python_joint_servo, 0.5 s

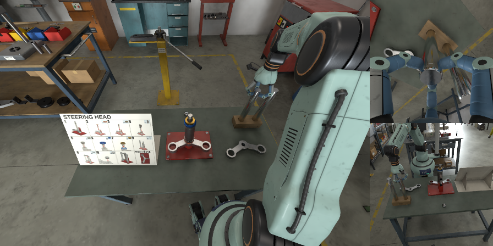R joints 32 27 80 5 66 60, 467 -289 264, 0 0 -100, -6 -100 0, 29, tips 0 -24 132, 19 11 131, -18 12 131. Torso joints 255. Base. Camera 45 192 734, 57 -14 -81, -24 -97 0
arm.servo_j([0.555, 0.476, 1.390, 0.086, 1.148, 1.049])
arm.gripper.move(0.029)
arm.move_thumb(0.000, -0.024, 0.132)
arm.move_index(0.019, 0.011, 0.131)
arm.move_middle(-0.018, 0.012, 0.131)
torso.move(0.255)
base.move(0.000, 0.000, 0.000)

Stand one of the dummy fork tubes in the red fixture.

arm.servo_j([0.562, 0.429, 1.323, 0.082, 1.262, 1.052])
arm.gripper.move(0.014)
arm.move_thumb(0.000, -0.004, 0.119)
arm.move_index(-0.004, -0.003, 0.111)
arm.move_middle(0.004, -0.003, 0.112)
